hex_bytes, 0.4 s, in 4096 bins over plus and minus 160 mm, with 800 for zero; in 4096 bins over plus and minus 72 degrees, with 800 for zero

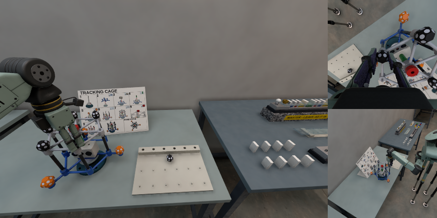R -322 332 291, 0 100 0, -88 0 47, 30. Base. Camera 580, 0 55 83, 100 0 0

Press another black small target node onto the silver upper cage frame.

8017FA7C67FC7FC800A3D800800800
